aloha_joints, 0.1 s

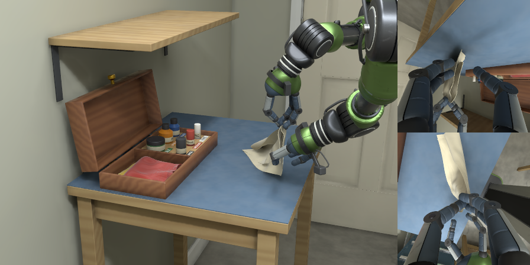R joints -64 -14 107 -31 -72 -143, 279 22 148, 3 -22 -97, -90 -44 8, 0, tips 0 -3 144, 12 0 145, -12 9 146. L joints -78 -41 96 -69 -64 -4, 251 100 77, 48 -56 -67, 75 66 -1, 34, tips 0 26 145, 12 -25 146, -12 -25 146. Torso joints 839. Base. Camera 86 1276 559, 30 -89 -33, -95 -32 0
[-1.365, -0.710, 1.678, -1.198, -1.114, -0.066, 0.27, 0.000, 0.026, 0.145, 0.012, -0.025, 0.146, -0.012, -0.025, 0.146, -1.108, -0.243, 1.875, -0.534, -1.248, -2.501, 0.00, 0.000, -0.003, 0.144, 0.012, 0.000, 0.145, -0.012, 0.009, 0.146, 0.839, 0.000, 0.000, 0.000]

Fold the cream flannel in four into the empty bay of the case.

[-1.319, -0.670, 1.653, -1.227, -1.067, -0.104, 0.27, 0.000, 0.026, 0.145, 0.012, -0.025, 0.146, -0.012, -0.025, 0.146, -1.108, -0.242, 1.874, -0.534, -1.248, -2.502, 0.00, 0.000, 0.020, 0.128, 0.012, -0.016, 0.135, -0.012, -0.013, 0.135, 0.839, 0.000, 0.000, 0.000]
